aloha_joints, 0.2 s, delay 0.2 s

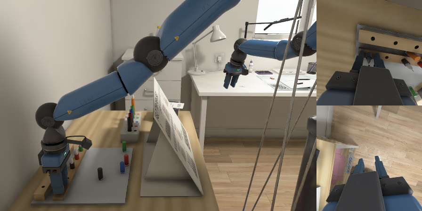R joints -28 40 47 -4 -69 3, 657 81 952, 30 9 -95, 43 -90 5, 34. L joints 102 41 26 0 -67 -11, -31 749 838, 0 0 -100, 100 1 0, 33. Torso joints 804. Base. Camera -696 461 1345, 94 0 -35, 0 -100 1
[1.776, 0.719, 0.451, -0.001, -1.171, -0.191, 0.35, -0.496, 0.705, 0.820, -0.065, -1.208, 0.053, 0.37, 0.804, 0.000, 0.000, 0.000]

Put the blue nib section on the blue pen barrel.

[1.776, 0.713, 0.470, -0.001, -1.183, -0.191, 0.00, -0.496, 0.705, 0.820, -0.065, -1.208, 0.053, 0.37, 0.804, 0.000, 0.000, 0.000]
